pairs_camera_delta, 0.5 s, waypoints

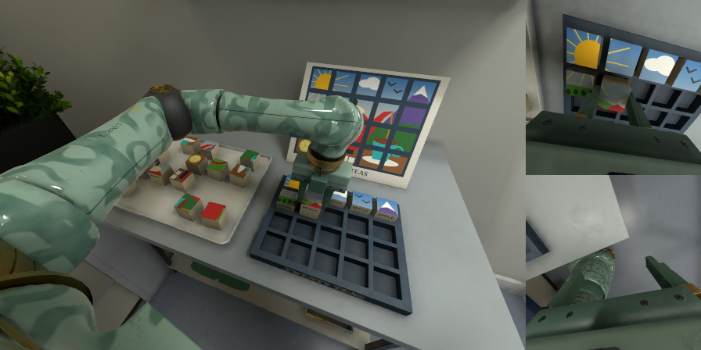R 366 284 241, 0 71 71, 87 35 -35, 110. L 119 61 485, -1 71 71, 94 25 -24, 44. Base. Head 30 45. Camera 451, 0 -71 -71

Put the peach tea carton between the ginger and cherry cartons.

R: position x=+0 y=+0 z=+0 | L: position x=+1 y=+14 z=+14 rotation rx=+0.0 ry=+0.1 rz=-0.2 grip=+10
